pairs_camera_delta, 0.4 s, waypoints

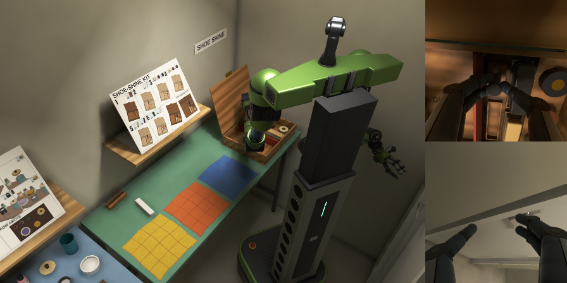R 950 165 1743, 51 75 -42, -12 -42 -90, 66, tips 0 -42 145, 12 41 147, -12 41 146. L 235 -113 2160, -8 76 65, 62 -47 63, 12, tips 0 15 144, 12 -14 146, -12 -14 146. Base. Camera 2240, 0 -75 -66

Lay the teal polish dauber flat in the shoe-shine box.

R: position x=+0 y=+0 z=-1 rotation rx=+0.1 ry=+0.0 rz=+0.0 thumb thumb_x=+0 thumb_y=-1 thumb_z=+0 index index_x=+0 index_y=-1 index_z=-1 middle middle_x=+0 middle_y=+0 middle_z=+0 | L: position x=+0 y=+2 z=+2 rotation rx=+0.3 ry=-0.4 rz=+0.5 grip=-11 thumb thumb_x=+0 thumb_y=-3 thumb_z=-1 index index_x=+0 index_y=+2 index_z=-1 middle middle_x=+0 middle_y=+4 middle_z=-1 | base forward=+0 left=+0 turn_left=+0.0
